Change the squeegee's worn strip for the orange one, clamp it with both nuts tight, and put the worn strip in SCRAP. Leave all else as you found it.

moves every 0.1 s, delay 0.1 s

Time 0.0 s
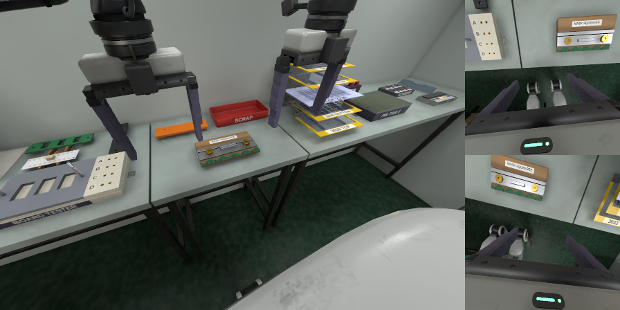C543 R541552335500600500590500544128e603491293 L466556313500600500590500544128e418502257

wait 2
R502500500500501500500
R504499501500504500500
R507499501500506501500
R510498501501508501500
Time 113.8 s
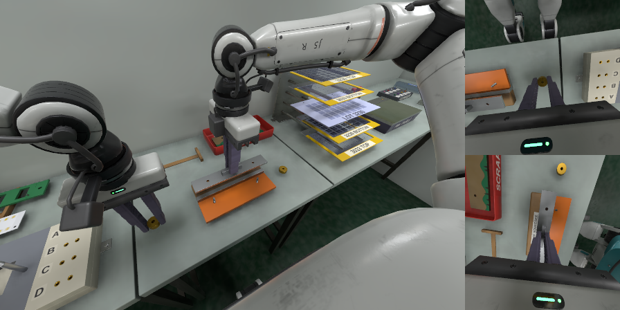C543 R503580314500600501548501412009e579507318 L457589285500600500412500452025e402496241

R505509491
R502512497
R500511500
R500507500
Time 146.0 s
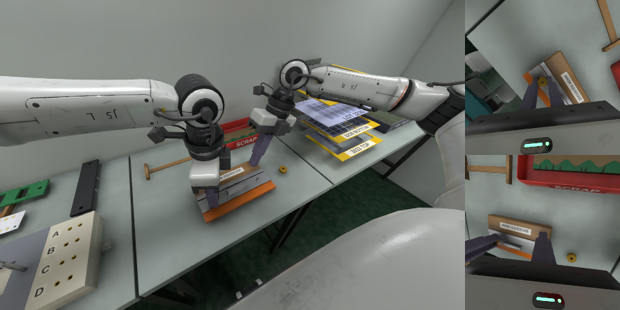C543 R518592333472595485583532545000e604535312 L489592302500600500506500600024e423517266

L500500500500553500500
R500505500 L500500500500553500500
L500500500500554500500
L500500500500554500500
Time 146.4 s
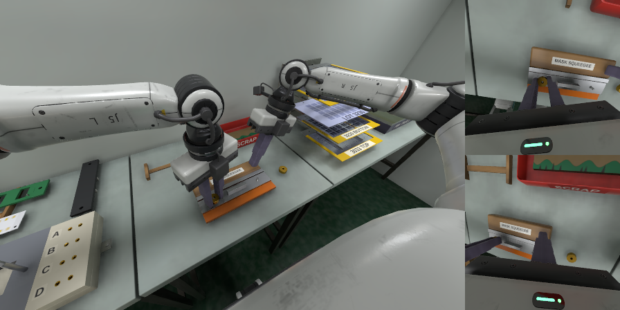C543 R517593333472595485583532545000e604535312 L489593302500600500582500557024e423521267

L500500500500552500500
L500500500500540500500
R500500500 L500500500500494500500
hold
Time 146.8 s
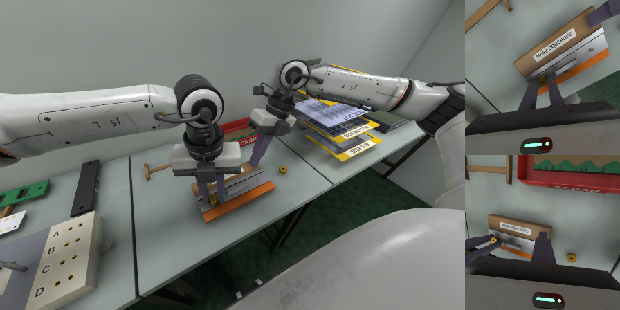C543 R518593334472595485583532545000e604535312 L489593302500600500600500503025e422523267

hold
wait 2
L500500501500499500522
hold
hold
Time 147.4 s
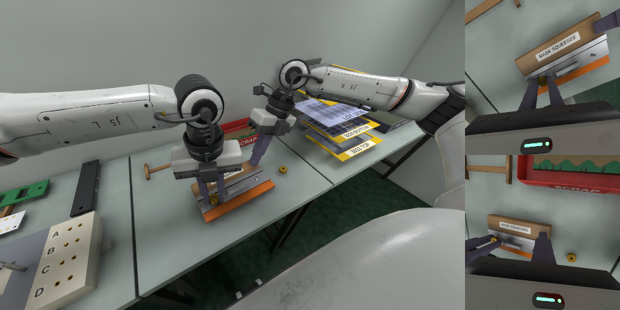C543 R518592333472595485583532546000e604535312 L489593302500600500598500518024e422523267

hold
hold
R500497500 L500497499
R501492500 L500492499
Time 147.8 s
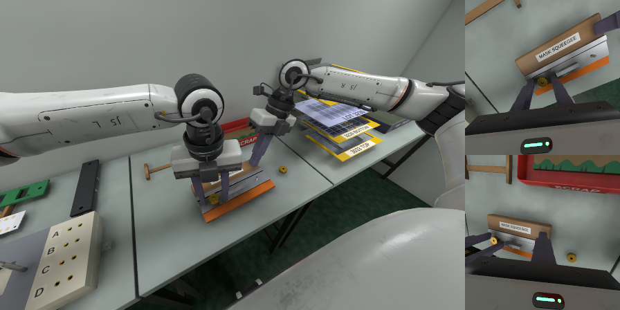C543 R518592333472595485583532546000e604535312 L489593302500600500598500519046e422523267

R507486500501500498500 L498485501500499499500
R516482500503500495540 L496480504501497497500
R528485499505499491540 L491482508503492494500
R539492499507499488540 L486488512505488490460
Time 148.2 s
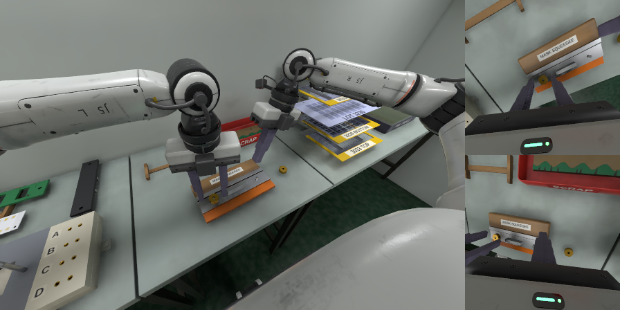C543 R521587333476596487584528546000e605533311 L488587302502600501598497521046e421521266

R542497499507499487540 L482495516506484486460
R539500499507499487529 L480500517505482485460
R530505499505499490500 L483505515504486487464
R519509499503499493500 L488509511503490490500
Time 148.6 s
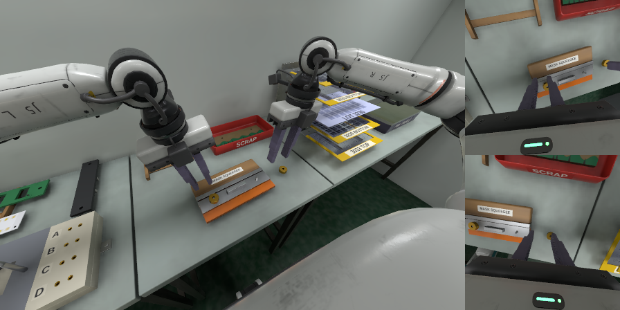C543 R538585333493600497587507549046e611532306 L481584309519597511588478541014e406524259

R510513500 L494509506501495495500
R503513500 L498507502500498499500
R501511500 L500504500
R499506500 L500501499500500500500
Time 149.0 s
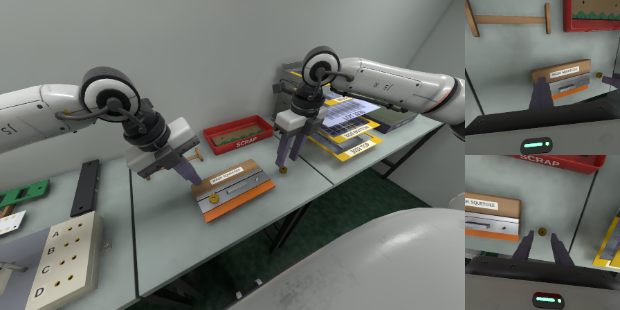C543 R543590333500600500586500550046e613534305 L478587312527595516582469549000e400529255

R499503500 L499500500
hold
hold
hold
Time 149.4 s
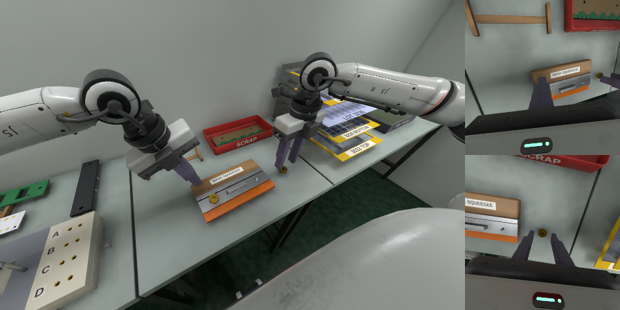C543 R543591333500600500586500550046e613534305 L478587312527595516581468549000e400529255

R500505500
R500511500
R500515500
R500515500
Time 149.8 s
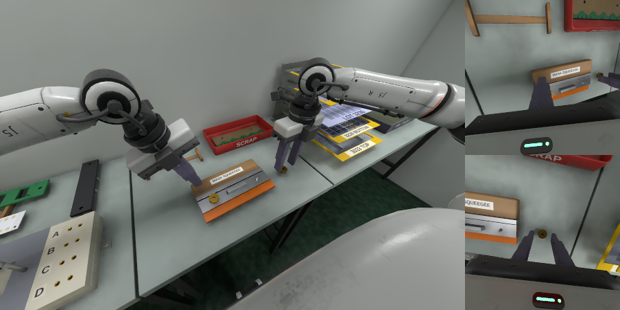C543 R543595333500600500586500550046e613535305 L478587312527595516582469549000e400529255

R500512500
R500508500
R500504500
hold
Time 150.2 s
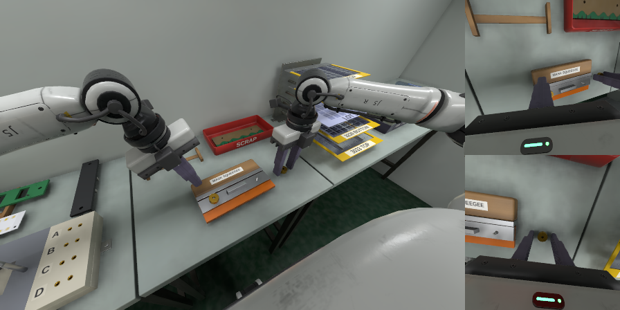C543 R543599333500600500586500550046e613536304 L478587312527595516582469549000e400529255

hold
R500500500500500499474
hold
R500500500500500500500
hold
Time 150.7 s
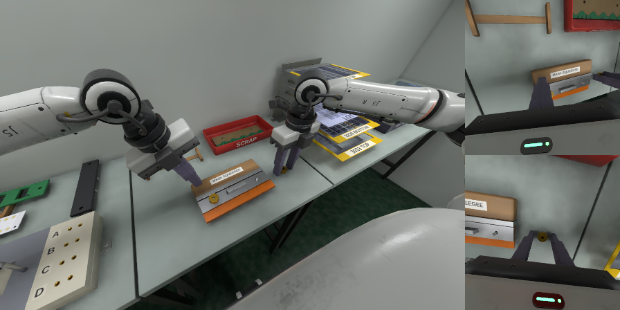C543 R543599333500600500586500550046e613536305 L478587312527595516582469549000e400529255

hold
hold
hold
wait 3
R500496500
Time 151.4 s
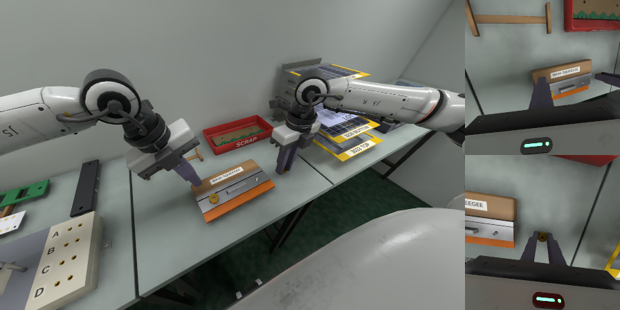C543 R543599333500600500586500550024e613536305 L478587312527595516582469549000e400529255

R500490500
R499481500e498492501
R498475499500499500500
R492471496500497500500
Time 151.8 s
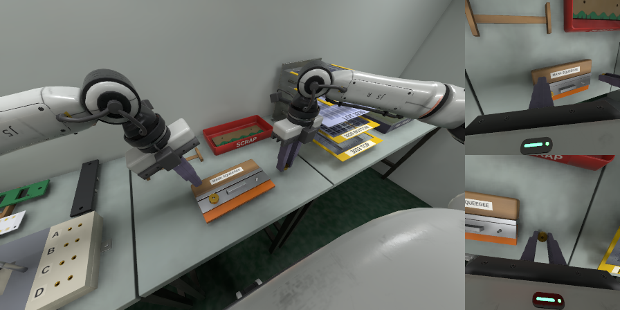C543 R543592333500600500586500551024e612534305 L478587312527595516582469549000e400529255

R483472491500494500500
R471479484500490500500
R463487479500486500500
R462494478499486500500
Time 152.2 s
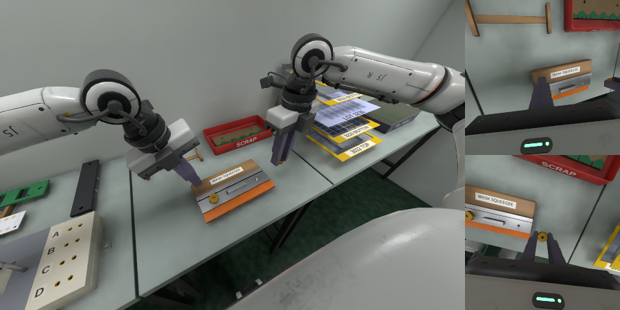C543 R532583326500600500578500563024e604530312 L478587312527595516582469549000e400529255

R465498481499487500500e473490517
R474503485500490500500e480494512
R484506491500494501500e487500507
R493510496e495504503
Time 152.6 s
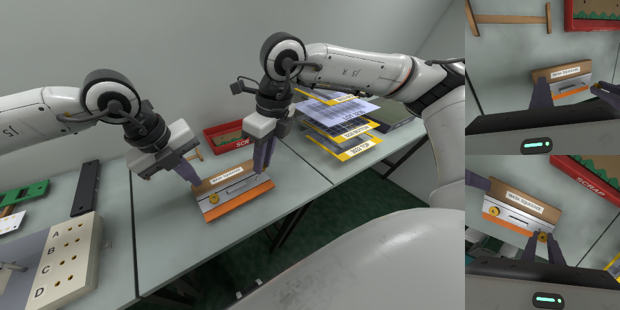C543 R521583320501600500568499573024e595527317 L478587312527595516582469549000e400529255

R498512499e501504500
R500510500
R500506500
R500502500
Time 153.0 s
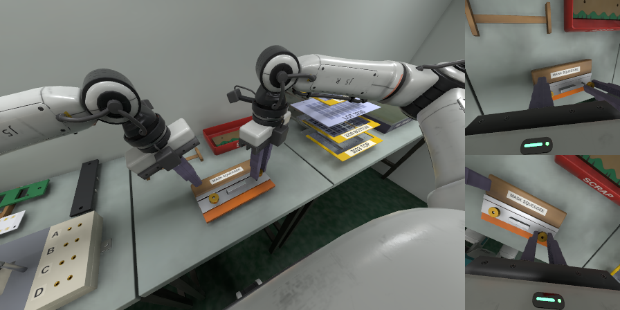C543 R520587319500600500568500574024e594529317 L478587312527595516582469549000e400529255

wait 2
R500501500
R499503500
R499505499
R499505499
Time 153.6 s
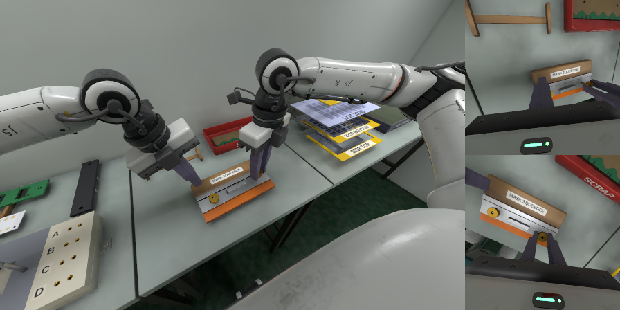C543 R519588319500600500568500574024e594529318 L478587312527595516582469549000e400529255

R500505500
R500505500
R500506500
R500504500
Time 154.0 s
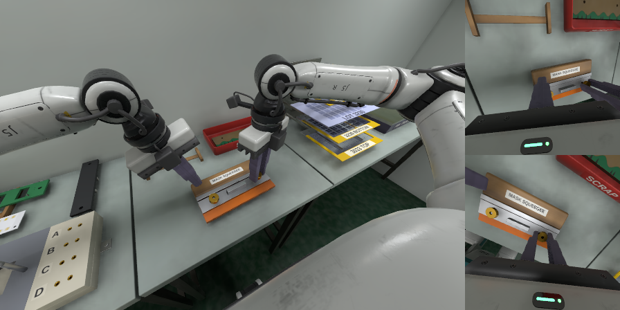C543 R519590319500600500568500574024e594530318 L478587312527595516582469549000e400529255

R500503500
hold
hold
R500500500500524500500 L500505499
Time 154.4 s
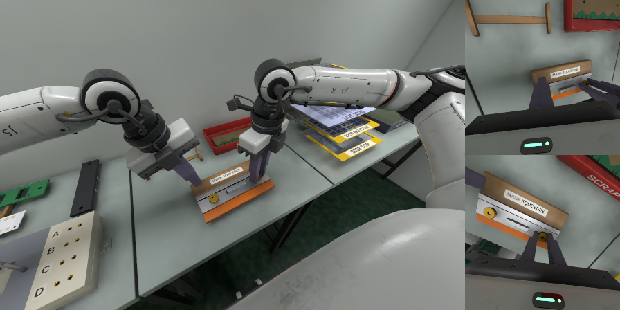C543 R519592319500600500568500574024e594531318 L478587312527595516582469549000e400529255

R500501500500548500500 L500510499
R500501500500557500500e501496499 L500513499
R500500500500558500500 L500513500
R500500500500558500500 L500510500
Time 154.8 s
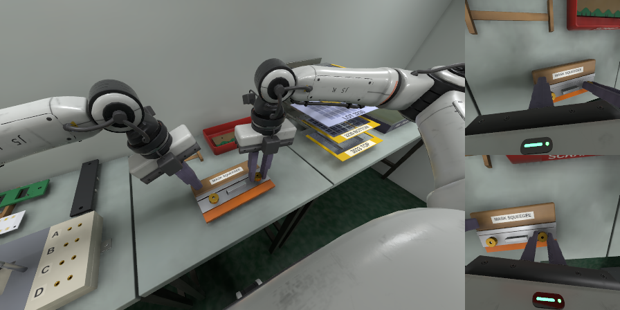C543 R519591319500600500599500515024e594530318 L478591311527595516582469549000e400531255

R500500500500558500500 L500506500
R499500500500558500500e499496500 L500505500
R499500500500558500500
R499500500500558500500
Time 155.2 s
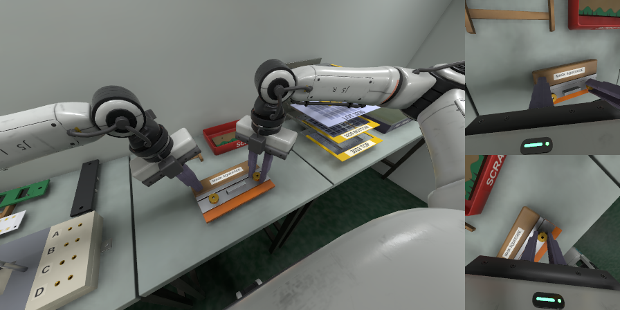C543 R519592319500600500567500426024e594529318 L478593312527595516582468548000e400532255

R499500500500558500500
R499500500500558500500e501494499
R499500500500558500500
R499500500500558500500
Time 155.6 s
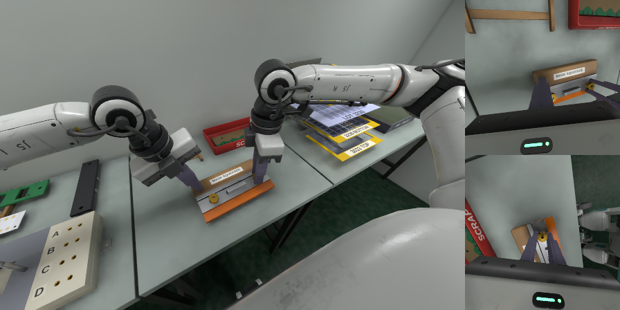C543 R519592319500600500497500400024e594528317 L478592312527595516582468548000e400532255

R499500500500558500500
R499500501500558500500
R499500501500558500500e500497500
R499500501500558500500
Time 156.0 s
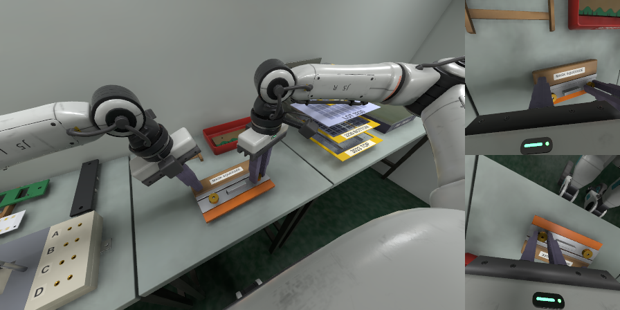C543 R519592319500600500422500438024e594527317 L478592312527595516582468548000e400532255

R499500501500558500500e501494499
R499500501500558500500
R499500501500558500500
R500500501500558500500
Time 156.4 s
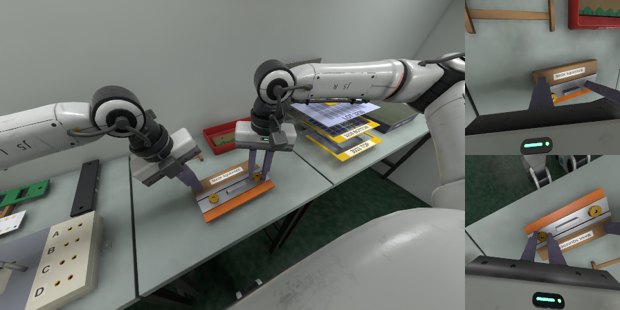C543 R519592319500600500405500531024e594525317 L478593312527595516582468548000e400532255

R500500501500558500500
R500500501500558500500e500495499
R500501501500554500513
R500500501500534500500
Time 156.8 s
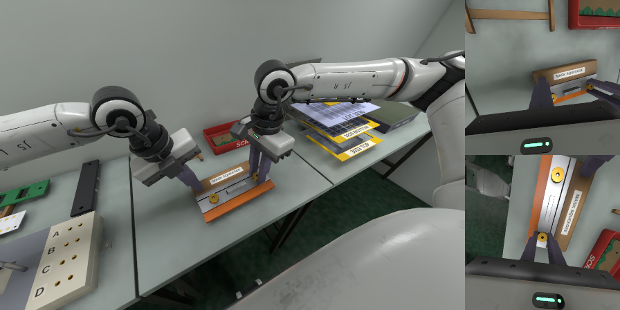C543 R519592319500600500452500588024e594524317 L478593312527595516582468548000e400532255

R500500501500512500500
hold
hold
R500501500
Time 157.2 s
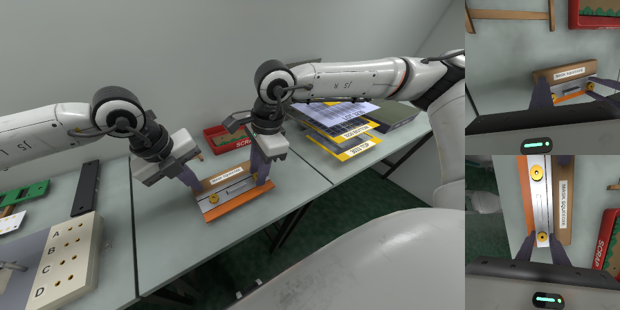C543 R519592320500600500470500595037e594524317 L478593312527595516582468548000e400532255

R500501500500496500500
R500501500500475500500
R500500500500453500500
R500500500500443500500e500501500
